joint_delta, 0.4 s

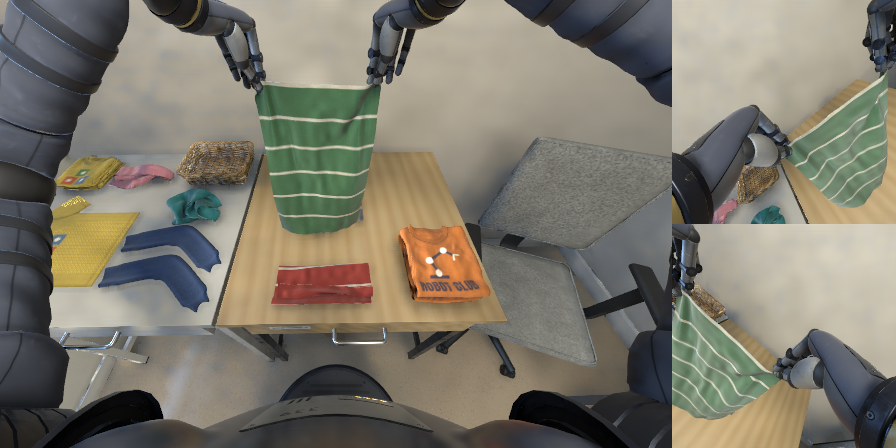R joints 112 35 -83 95 77 -72 52, 603 -73 1232, 14 14 -98, 96 24 17, 0, tips 14 45 124, 23 49 125, 4 51 126, -12 47 122, -28 49 109. L joints 89 39 -52 99 66 -88 42, 599 142 1226, 14 -17 -98, -96 21 -17, 0, tips 14 -42 125, 17 -52 126, 3 -48 125, -13 -47 122, -27 -49 110. Torso joints 702. Base. Head 0 52. Camera 129 0 1406, 61 0 -79, 0 -100 0

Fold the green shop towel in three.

R502501501503500499502500t504519492i497490496m500493497r500501500l500500500 L501501501501501499500500t504478491i502515494m501504498l500500500 B500500500 E499500
